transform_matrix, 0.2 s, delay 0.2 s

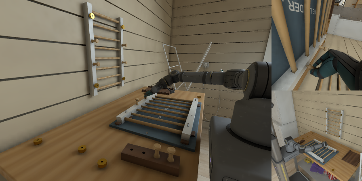R 533 -282 71, 81 -8 -58, 9 100 -2, 3, tips 12 28 104, 13 49 106, 5 38 54. Base. Camera 216 474 309, 45 -86 -24, -89 -46 0
matrix: -0.576 0.087 0.813 0.533 0.034 0.996 -0.082 -0.282 -0.817 -0.019 -0.577 0.071; gripper: 0.003; thumb: 0.012 0.028 0.104; index: 0.013 0.049 0.106; middle: 0.005 0.038 0.054
base: 0.000 0.000 0.000

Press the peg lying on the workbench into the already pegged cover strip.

matrix: -0.576 0.087 0.813 0.533 0.034 0.996 -0.082 -0.283 -0.817 -0.019 -0.577 0.071; gripper: 0.009; thumb: 0.012 0.023 0.105; index: 0.012 0.055 0.106; middle: 0.005 0.038 0.055
